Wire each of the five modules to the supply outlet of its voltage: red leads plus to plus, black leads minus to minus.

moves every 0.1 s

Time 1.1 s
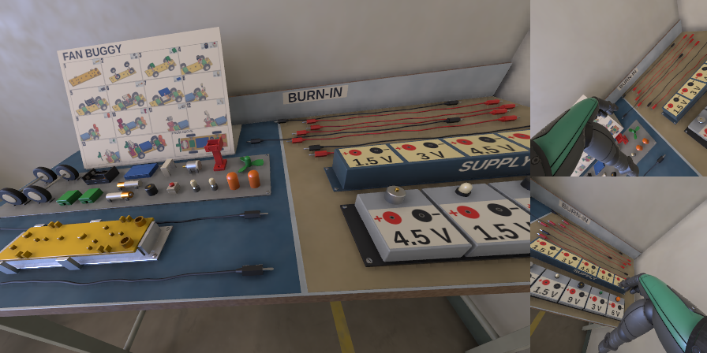C538 R605503272499600500522500598096t515488623i521606624m504606625r487607622l472604602e614505181 L495488310501600500477500403096t515512623i521394624m504394625r487393622l472396602e422490274 E515513

hold
Lm500502500
Li498500500m500519499r500511501l500502501
Li496500500m500544485r500542494l502524507
Li495500500m501554462r502563467l506554496
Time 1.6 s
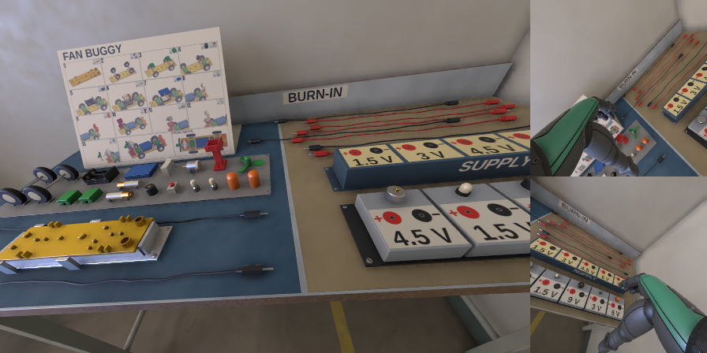C538 R605503272499600500522500598096t515488623i521606624m504606625r487607622l472604602e614505181 L495488310501600500477500403090t515512623i519394624m504418622r487412622l472404606e422490274 E515513

Lm502539457r503549448l507560467
Li498500500m501516471l504536455
Lm501503489l501509467
Lm501501494l500499486
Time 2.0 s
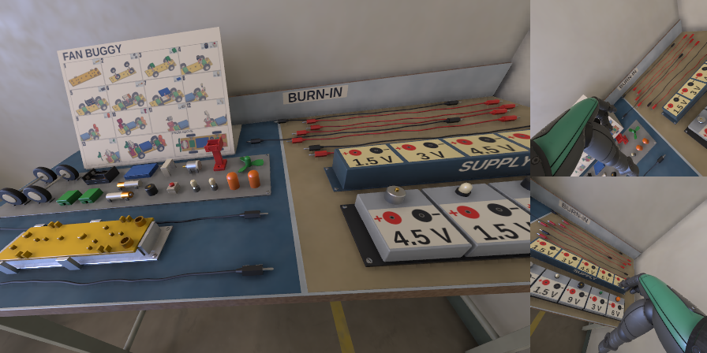C538 R605503272499600501522500598096t515488623i521606624m504606625r487607622l472604602e614505181 L495488310501600500477500403071t515512623i515395624m506456580r490461572l478463569e422490274 E515513

Lm500500495r500499495l501500495
Rm500498500 Ll501499497
Ri498500500m500481499r500489501l500498501 Lm500500499r500500498
Ri496500500m500456485r500458494l502476507 Lr500500499
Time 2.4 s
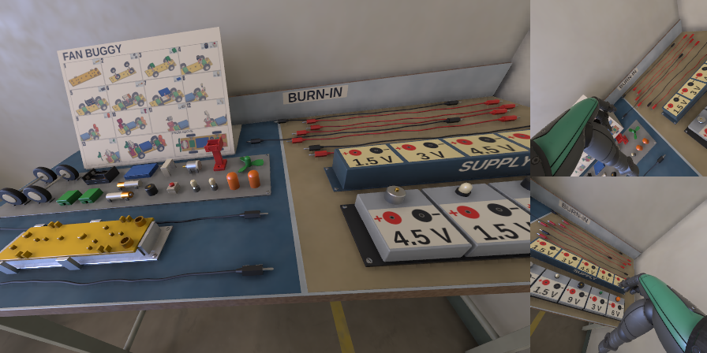C538 R605503272499600501522500598096t515488623i521606624m504600625r487604622l472604603e614505181 L495488310501600500477500403072t515512623i515394624m506456574r490460567l479461560e422490274 E515513

Ri495500500m502446462r502437467l506446496
Rm502461457r503452448l507440467
Ri498500500m502484471l505464455
Rl501491467
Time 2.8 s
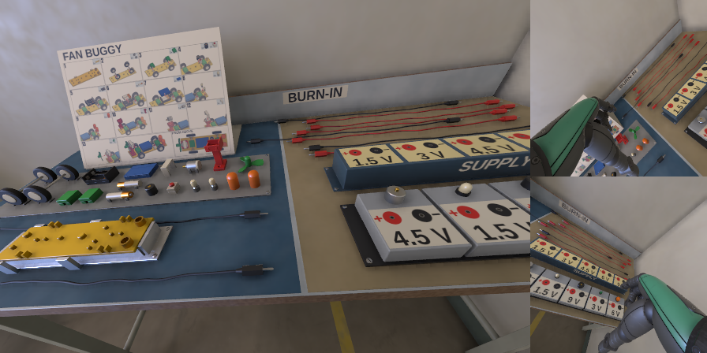C538 R605503272499600501522500598071t515488623i516604624m506544581r490540574l479537575e614505181 L495488310501600500477500403072t515512623i515394624m506457575r490460566l479461560e422490274 E515513

Rm500499494l500501485
Rm500500495r500500498l500501496
R500497499r500500496l500501497 L500497499
R499493498r500501497e500494498 L500492498e503499504
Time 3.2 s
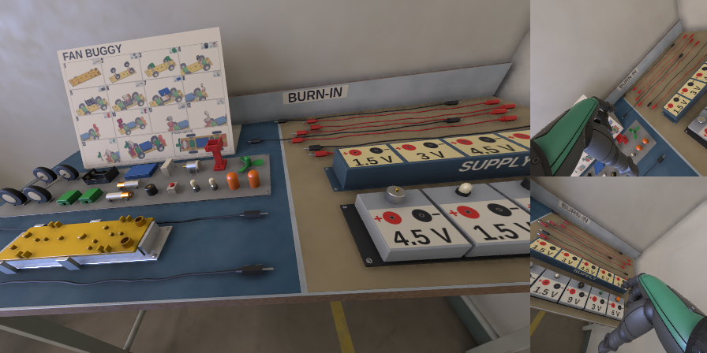C538 R605503271499600500522500598072t515488623i515606624m506543574r490540569l479539561e614505181 L495488310501600500477500403072t515512623i515394624m506457575r490460566l479461560e422490274 E515513

R499487497501500500500r500500498e500486496 L499486497501500500500e504495505
R499480497r500500499e499478493 L499481496e503489504
R499477497e498472492 L499478496e503484501
R499474498e496467492 L500474497e505480499
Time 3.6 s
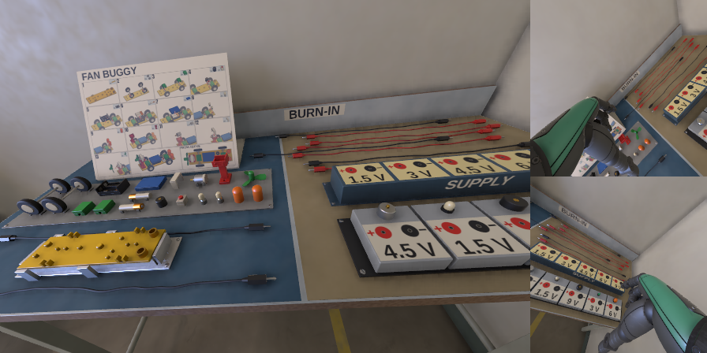C535 R606505275499600501522499598072t515488623i515606624m506543574r490540566l478539559e614506183 L496490313501600501477501403072t515512623i515394624m506457575r490460566l479461560e425496280 E515513

R500471499e495465493 L500470499500500500500e507479498
R500473500501500500500e496467494 L500473500e505479497
R500477500e497470493 L500478500e502480497
R500479500e498471493 L500480500e500480496
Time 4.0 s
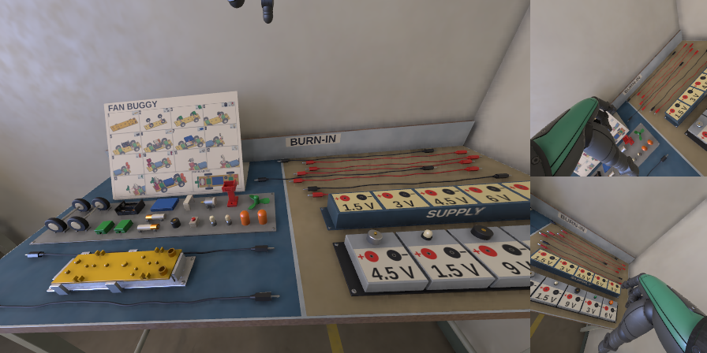C531 R608508281499600502523498597072t515488623i515606624m506543574r490540566l478539559e614507187 L498493320501600501476501403072t515512623i515394624m506457575r490460566l479461560e429501287 E515513

R500478500e497470494 L500478500501500500500e501479496
R500477500e497469495 L500477500e501479495
R500477500e497470495 L500477500e502479496
R500479500e497470495 L500479500e501479495
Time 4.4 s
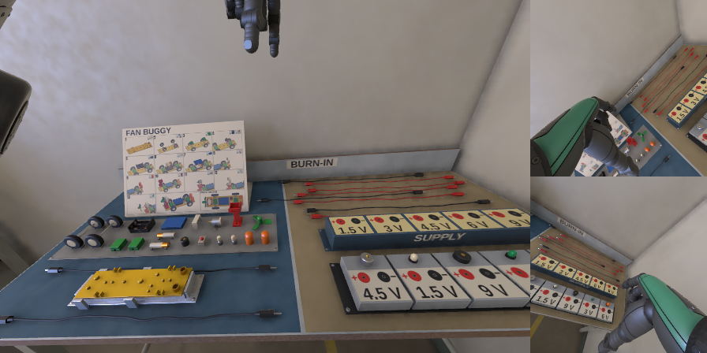C528 R609512288499600502523498597072t515488623i515606624m506543574r490540566l478539559e614507191 L500497327501600502476502403072t515512623i515394624m506457575r490460566l479461560e432506292 E515513

R500479500e497471495 L500479500e502480495
R500480500e497472496 L500480500e502481496
R500478501e497472497 L500478501e503480496
R500480501e497472497 L500480501e502481496
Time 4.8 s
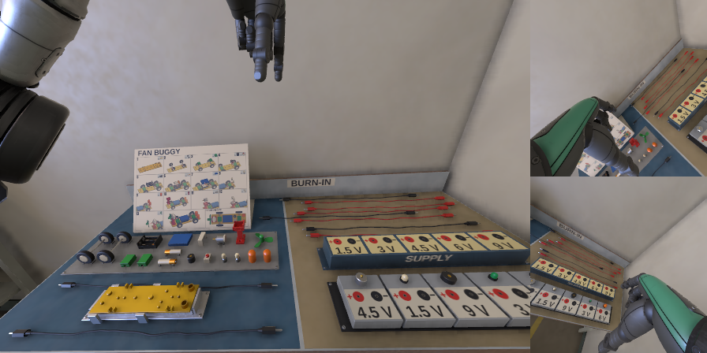C525 R611516294499600502523498597072t515488623i515606624m506543574r490540566l478539559e614508195 L502500333501600502476502403072t515512623i515394624m506457575r490460566l479461560e434510297 E515513

R500479500e497472497 L500480501e503481496
R500479500500500500500e497473497 L500480500e503481496
R500479500e498473498 L500479500e503481496
R500480501e498473498 L500479501499500500500e504480496
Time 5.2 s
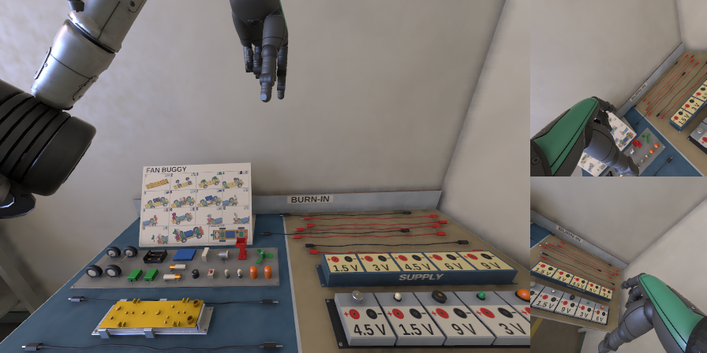C522 R613519299499600502524499597072t515488623i515606624m506543574r490540566l478539559e614508199 L504503339501600502476502403072t515512623i515394624m506457575r490460566l479461560e437513301 E515513

R500479501e498473498 L501479501e504480496
R500479501500500500500e498473499 L501480501e504481496
R500479501e497473499 L500480501e505482497
R500480501499500500500e498474500 L500480501e505484498
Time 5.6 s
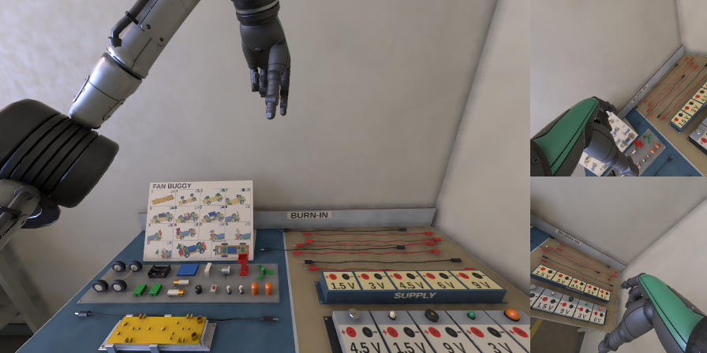C519 R614521305499600502524499597072t515488623i515606624m506543574r490540566l478539559e614508204 L505506345501600501476501403072t515512623i515394624m506457575r490460566l479461560e440517305 E515513

R500484501e499476499 L500484501e504486499
R500488501e501482499 L500489502e503490500
R500495501e501491500 L501495501e505498501
R500499501 L501499501e505502502
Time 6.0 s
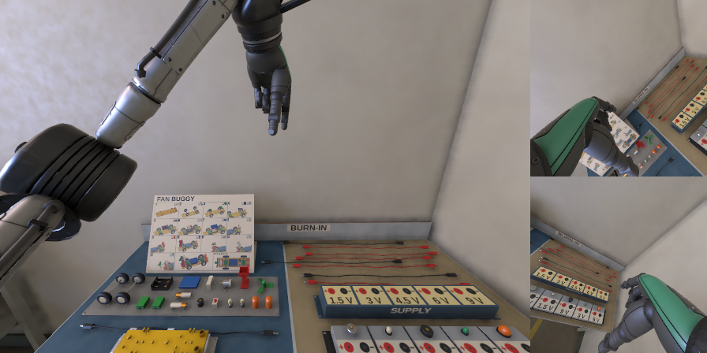C518 R615525309499600501524500597072t515488623i515606624m506543574r490540566l478539559e615508207 L506509349501600501476501403072t515512623i515394624m506457575r490460566l479461560e442521308 E515513

Le503502501
hold
L499498499500500500500
hold
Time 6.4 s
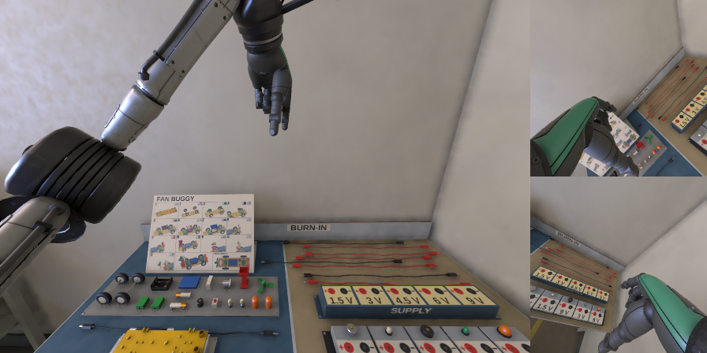C518 R615525309499600501524500597072t515488623i515606624m506543574r490540566l478539559e615509207 L507510349501600500476501403072t515512623i515394624m506457575r490460566l479461560e443522308 E515513

R500498499 E494507
E477528
E455555
E441573
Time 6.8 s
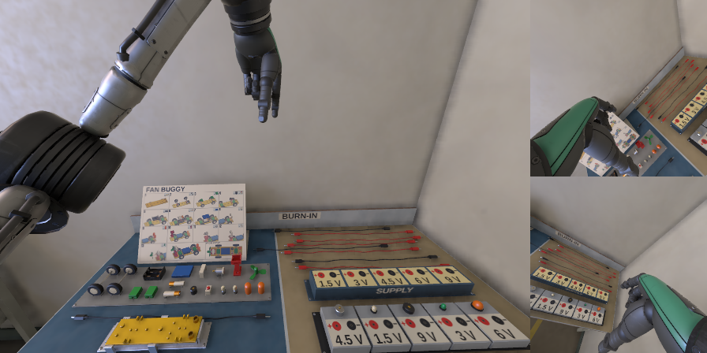C523 R610523316499600501517499598072t515488623i515606624m506543574r490540566l478539559e616507215 L498508349501600500482501402072t515512623i515394624m506457575r490460566l479461560e438520304 E511517

E445568
hold
hold
hold
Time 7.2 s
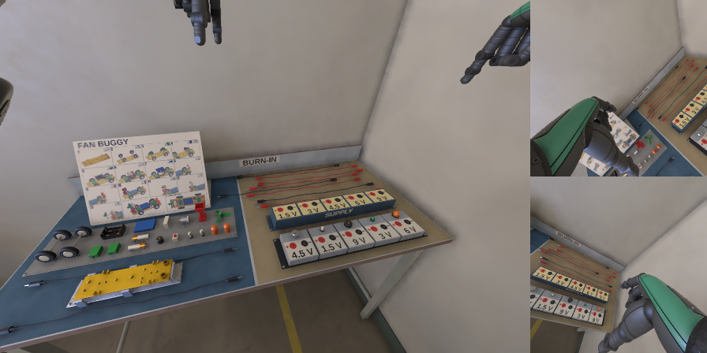C536 R592518334499600500499500600072t515488623i515606624m506543574r490540566l478539559e617502236 L477503346501600501500501400072t515512623i515394624m506457575r490460566l479461560e425515291 E500530

hold
L500499500
hold
hold
B498502497
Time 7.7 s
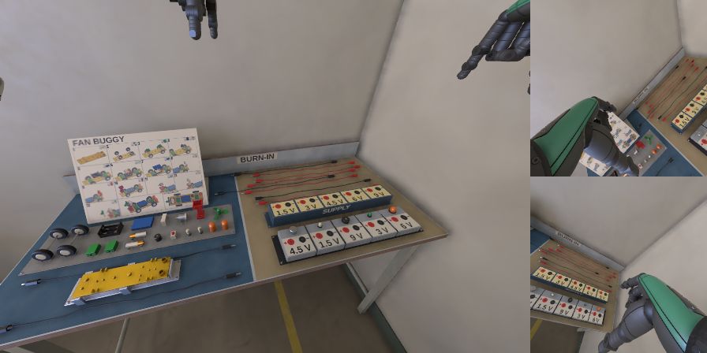C536 R591518335499600500498499600072t515488623i515606624m506543574r490540566l478539559e617502236 L476503346501600501501501400072t515512623i515394624m506457575r490460566l479461560e425515291 E500531

B492508488
B483517474
L497498496500500500500 B476524464
B475525462
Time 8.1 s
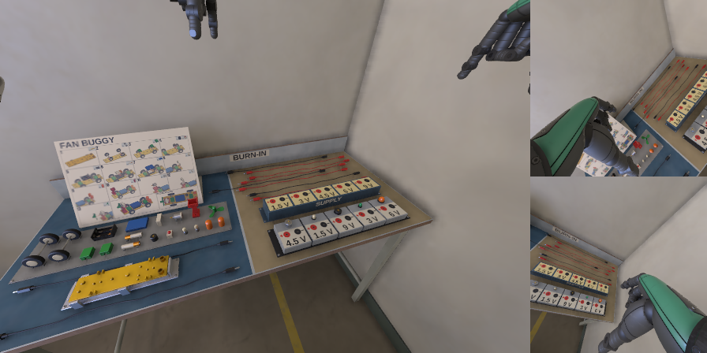C537 R591519335499600500498500600072t515488623i515606624m506543574r490540566l478539559e616502235 L476503346501600500501500400072t515512623i515394624m506457575r490460566l479461560e424515289 E500531

L496497494 B480519471
B490509485
hold
hold
